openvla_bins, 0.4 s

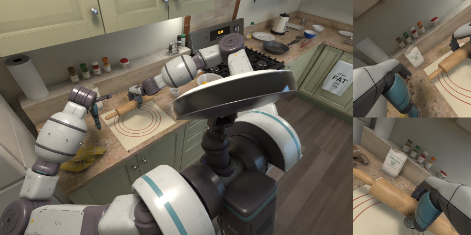R -262 -94 1191, -15 61 78, -68 -63 36, 48, tips 23 22 153, 30 90 155, 6 90 154. L -429 2 958, -4 71 71, 60 58 -55, 119, tips 21 14 152, 30 -130 154, 6 -130 154. Base. Camera 1796, 4 -71 -71

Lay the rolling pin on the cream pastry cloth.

137 153 117 124 135 132 70 128 128 128 128 128 128 128 128 128 128 128 128 128 128 128 255 128 128 128 128 128 128 128 128 128 128 128 128
